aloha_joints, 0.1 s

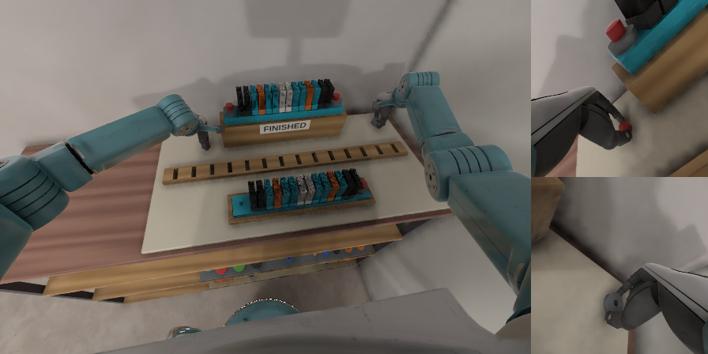R joints 62 28 -9 41 17 -57 -1, 678 -501 807, -3 -13 -99, 97 -26 0, 20, tips 15 23 124, 15 72 125, 6 44 71. L joints 78 21 -82 72 39 -62 60, 656 109 809, 0 0 -100, -100 0 0, 8, tips 15 -31 124, 16 -63 125, 7 -44 71. Torso joints 250. Base. Camera 162 -11 1293, 56 -9 -82, -15 -99 0
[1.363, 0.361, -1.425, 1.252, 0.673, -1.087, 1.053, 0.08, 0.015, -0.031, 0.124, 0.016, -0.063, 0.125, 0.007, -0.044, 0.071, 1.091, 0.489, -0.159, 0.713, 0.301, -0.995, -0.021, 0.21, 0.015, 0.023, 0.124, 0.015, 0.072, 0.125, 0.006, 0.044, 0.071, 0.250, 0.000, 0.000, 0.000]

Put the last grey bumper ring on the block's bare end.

[1.365, 0.362, -1.424, 1.255, 0.675, -1.090, 1.052, 0.00, 0.016, -0.039, 0.122, 0.017, -0.054, 0.123, 0.007, -0.044, 0.068, 1.087, 0.491, -0.159, 0.726, 0.301, -1.007, -0.019, 0.06, 0.015, 0.031, 0.122, 0.016, 0.062, 0.123, 0.006, 0.044, 0.068, 0.250, 0.000, 0.000, 0.000]
